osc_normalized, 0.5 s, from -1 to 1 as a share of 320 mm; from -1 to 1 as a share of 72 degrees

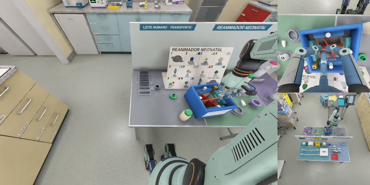R 310 -280 153, -19 -10 -98, 51 84 -18, 10, tips 0 -14 145, 11 6 145, -11 6 145. Base. Head -3 55. Camera 51 206 593, 57 -3 -82, -5 -100 0

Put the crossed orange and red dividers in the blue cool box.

[-0.002, 0.000, -0.055, 0.000, 0.000, 0.000, 0.76, 0.000, -0.004, 0.005, 0.011, 0.007, 0.006, -0.010, 0.007, 0.007, 0.000, 0.000, 0.000, 0.000, 0.000]
